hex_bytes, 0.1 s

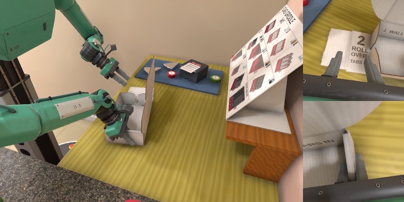R -72 594 519, 52 85 -6, -13 0 -99, 9. L -125 522 836, 74 67 -11, -13 -1 -99, 46. Base. Camera 617, 0 61 79, 100 0 0

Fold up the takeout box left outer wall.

8198058117E77FE82AF0A7ED7AB7EC7DC7D47FD95A800800800
